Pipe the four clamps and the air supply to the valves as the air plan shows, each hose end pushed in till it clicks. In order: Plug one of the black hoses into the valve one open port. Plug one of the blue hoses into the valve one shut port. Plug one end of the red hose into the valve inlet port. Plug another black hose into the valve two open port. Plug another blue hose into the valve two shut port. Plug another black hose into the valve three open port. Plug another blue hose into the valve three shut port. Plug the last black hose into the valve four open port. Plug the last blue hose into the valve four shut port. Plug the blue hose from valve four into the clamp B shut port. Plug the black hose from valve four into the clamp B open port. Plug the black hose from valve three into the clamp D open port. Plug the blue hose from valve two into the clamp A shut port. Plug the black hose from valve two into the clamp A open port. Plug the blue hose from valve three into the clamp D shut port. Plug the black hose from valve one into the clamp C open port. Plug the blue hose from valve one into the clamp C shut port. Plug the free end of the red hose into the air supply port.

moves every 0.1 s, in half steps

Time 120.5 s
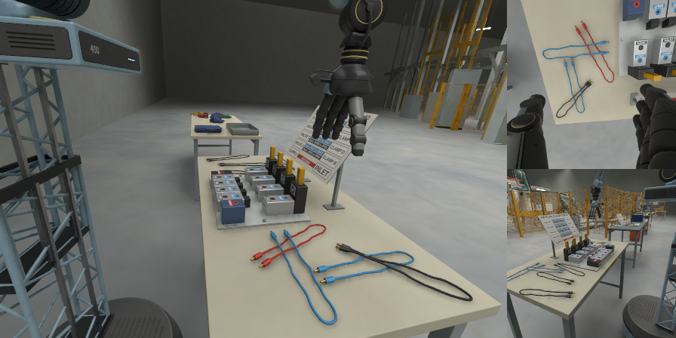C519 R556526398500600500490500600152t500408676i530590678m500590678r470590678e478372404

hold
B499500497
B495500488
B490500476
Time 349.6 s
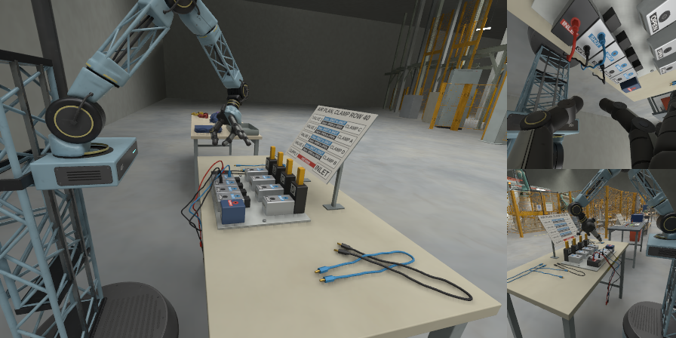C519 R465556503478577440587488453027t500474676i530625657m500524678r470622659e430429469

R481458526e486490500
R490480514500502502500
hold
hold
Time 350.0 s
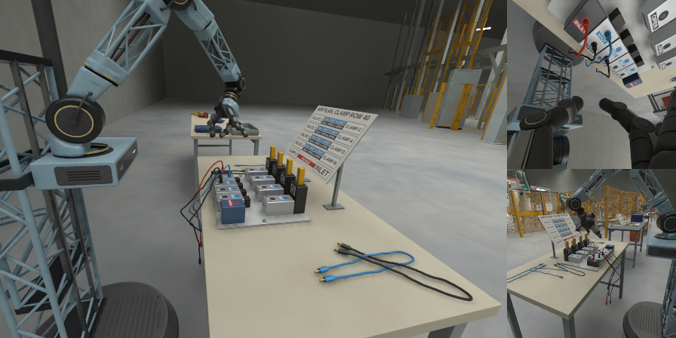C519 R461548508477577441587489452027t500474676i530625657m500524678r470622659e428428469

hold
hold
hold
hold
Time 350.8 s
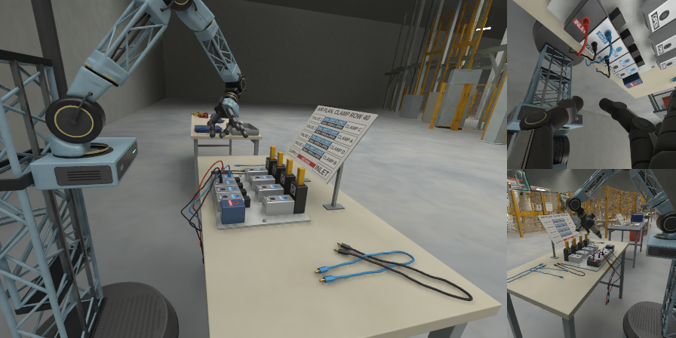C519 R461548508477577440587489452027t500474676i530625657m500524678r470622659e428428469

hold
hold
hold
hold
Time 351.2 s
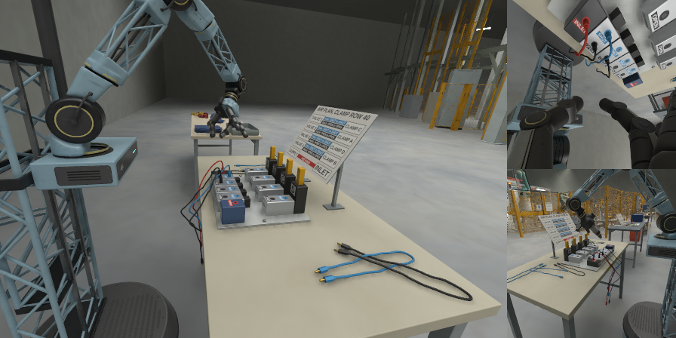C519 R461548508477577440587489452027t500474676i530625657m500524678r470622659e428428469

hold
hold
hold
hold
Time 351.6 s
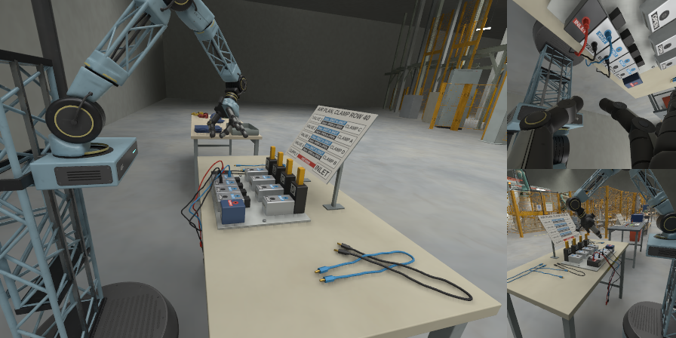C519 R461548508477577440587489452027t500474676i530625657m500524678r470622659e428428469

hold
B505500498
B517500495
B533500491
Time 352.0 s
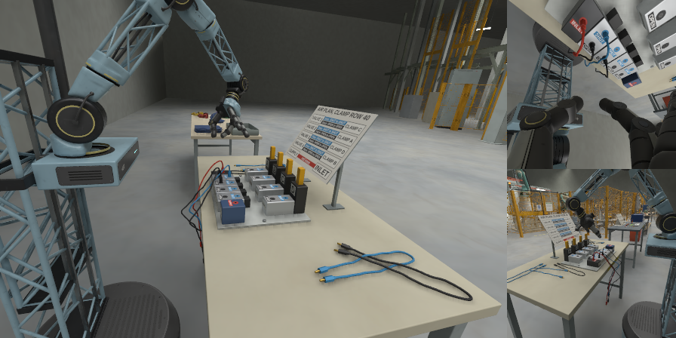C519 R464548507477577441586489451027t500474676i530625657m500524678r470622659e431428469

B545500489
B551500488
B549500487
B541500488
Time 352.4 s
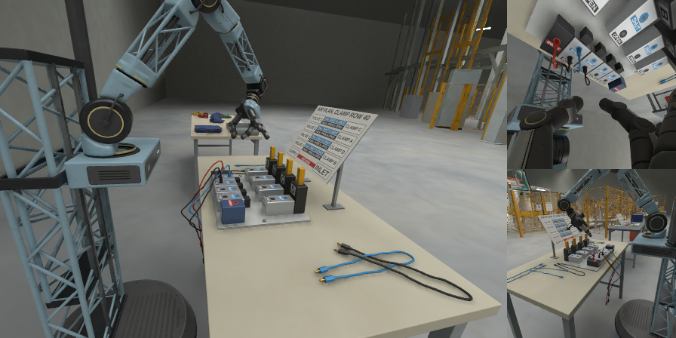C519 R485548508474577442585489448027t500474676i530625657m500524678r470622659e453428471

B528500491
hold
hold
hold
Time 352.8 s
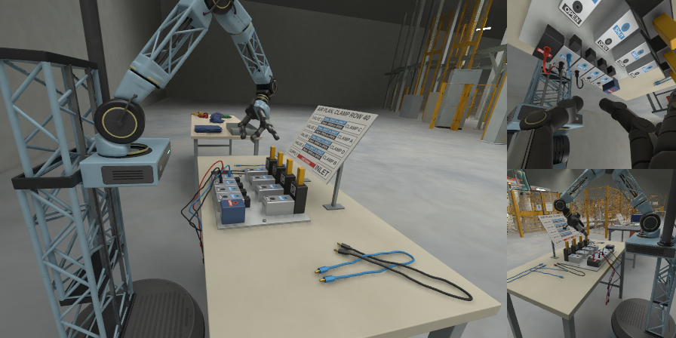C519 R495548508473577442584489446026t500474676i530625657m500524678r470622659e460428471

hold
hold
hold
hold
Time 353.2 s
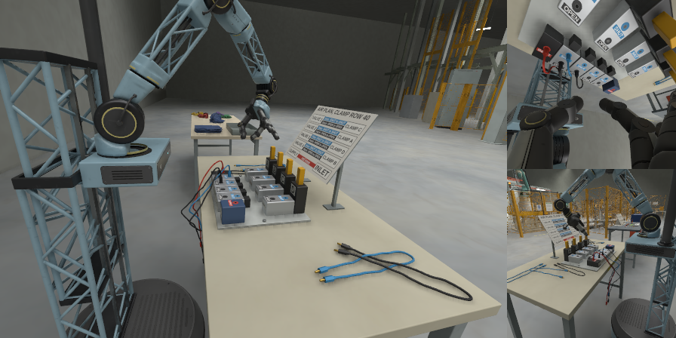C519 R496548508473577442584489446026t500474676i530625657m500524678r470622659e460428471

hold
Rm500501500
Rt500489504m500511504
Rt500466507m500533506
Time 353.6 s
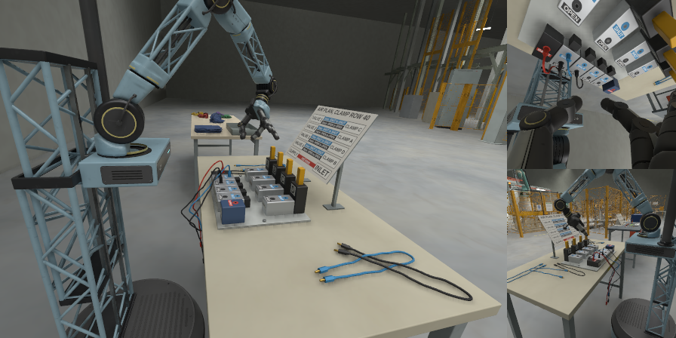C519 R496548508473577442584489446039t500469679i530625657m500530681r470622659e460428471

Rt500445502m500553502
Rt500448497m500553496
Rm500535494r500502498
Rt500481494
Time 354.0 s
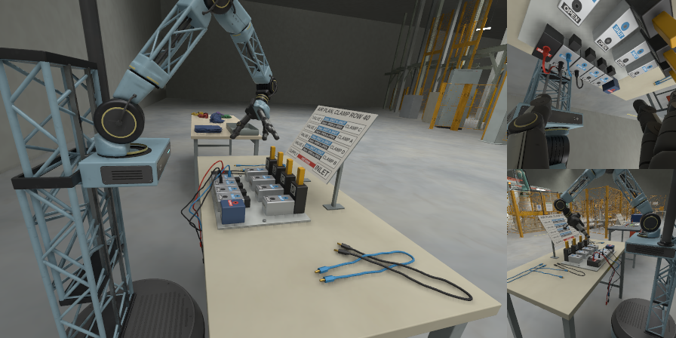C519 R496548508473577442584489446150t500415679i530625657m500588679r470622660e460428471

Rt500490496r500504496
hold
R500500502502498502500t500499499m500499500r500503497
R505498510507494507500t500504499m500495499
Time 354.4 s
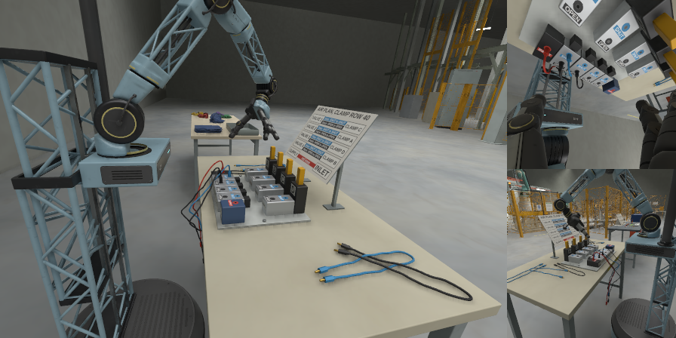C519 R496548508473577443584491447152t500410676i530625657m500589679r470621660e460428471

R514496519511486513500t500507500m500492500
R523494534518474522500t500509499m500491499r500504496
R531492549527460528500t500510500m500490500
R538492561533448533500t500509500m500490500
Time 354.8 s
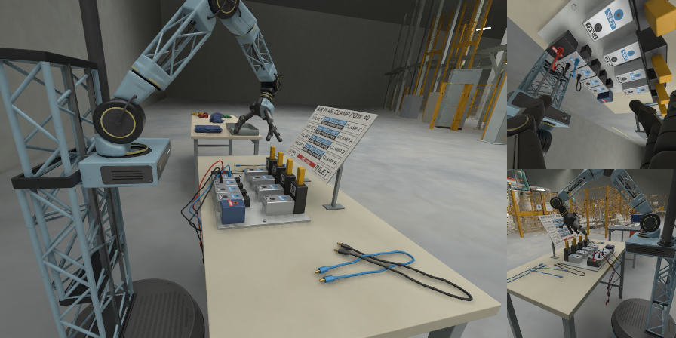C519 R501547517472581449594513469132t500421676i530625657m500576678r470620661e465431470

R540490569535440535500t500507500m500490500
R545492572535436535500t500506500m500489500e552540497
R545492574535434533500t500506500m500489500e554546499
R545490574535432533500t500507500m500489500
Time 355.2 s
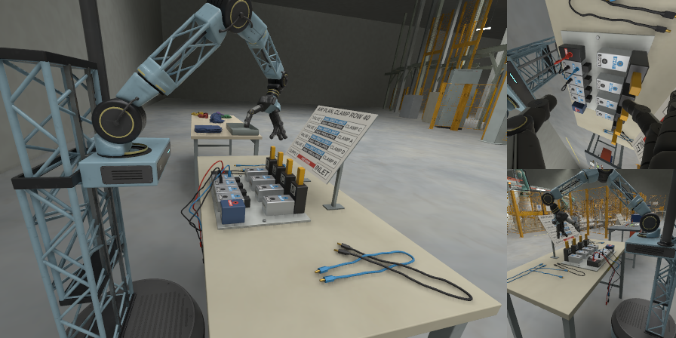C519 R509545531473586456591537516114t500428677i530625657m500564678r470620661e475439470

R543490574537432531500t500508500m500489500
R543490574535430527500t500508499m500489500
R543490572534430525500t500508499m500489499
R543492574534428523500t500509499m500489494e542556516
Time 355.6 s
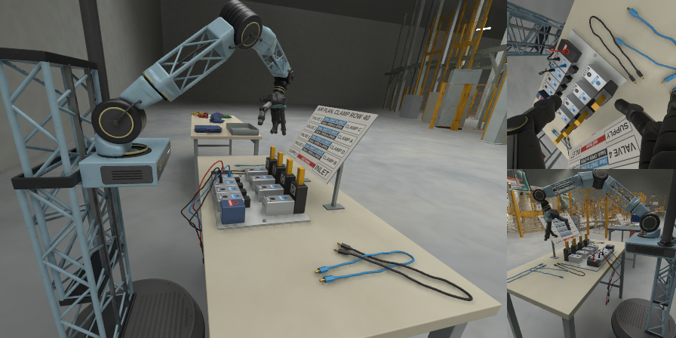C519 R520542550475591466554542573088t500437676i530625657m500549678r470620661e484450473

R543494572534428521500t500509500m500489490e540560520
R542502568532428519500t500510500m500489486e534560525
R538512565532426517500t500509500m500490487e531558527
R533530559531424515500t500509497m500490492e530556521
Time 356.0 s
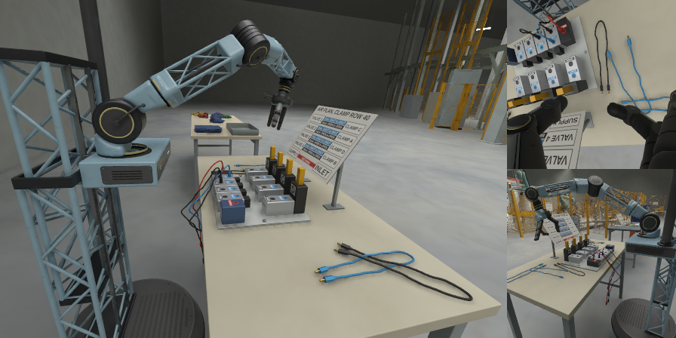C519 R529544564477594475499525597063t500448676i530625657m500534661r470620661e492463478

R529546552531424513500t500510492m500490497e531558515
R524562544529424511500t500511487m500490499e529558509
R522572538529424509500t500511485m500494500e531558505
R522576538529422507500t500510489m500495500e528556503
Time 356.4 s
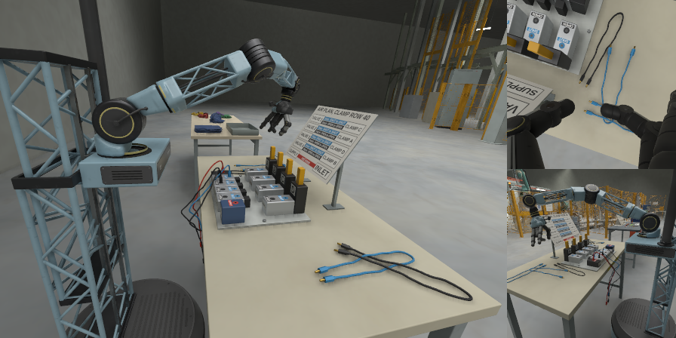C519 R534557574480596483444503583038t500463661i530625657m500524660r470620661e499476481

R522576538527422506500t500509494m500495500e522556504
R520578538526422502500t500507499m500496500e523558506
R520578538526422502500t500506501m500498500e520558504
R520576538524420500500t500505501e519560506
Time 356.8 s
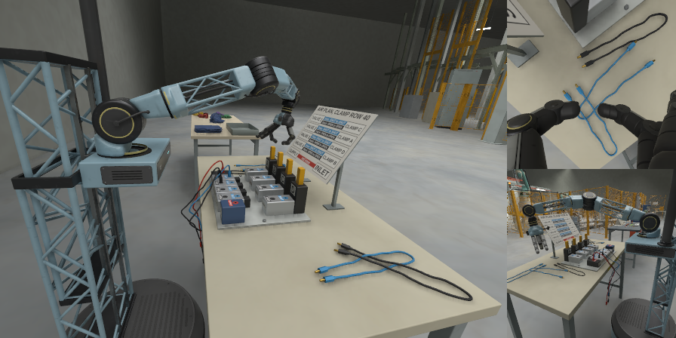C519 R539574582484598491408488537025t500471658i530625657m500520660r470620661e504489483

R519574536522422498500t500506500
R517568535520432496500t500505500
R514556527516442497500t500505500
R510538519512458495500t500503498i500498502m500493497r500503497
